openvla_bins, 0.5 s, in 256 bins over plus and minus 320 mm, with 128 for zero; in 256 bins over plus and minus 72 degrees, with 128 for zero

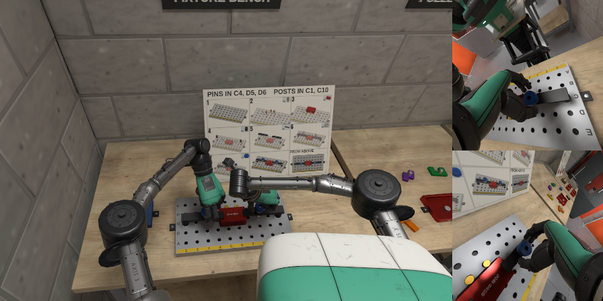R 115 185 940, -4 70 72, 91 -28 32, 45, tips 13 17 124, 24 77 125, 6 76 125, -10 41 62, -21 40 56. L -63 196 920, -4 70 72, -43 -66 62, 45, tips 17 -16 124, 24 -76 125, 6 -77 125, -10 -41 61, -22 -40 56. Base. Camera 888, 4 -70 -71

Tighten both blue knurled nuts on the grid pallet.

128 125 125 128 128 128 115 128 128 128 128 128 128 128 128 128 128 128 129 128 128 129 128 125 125 128 128 128 114 128 128 128 128 128 128 128 128 128 128 128 129 128 128 129 128 128 128
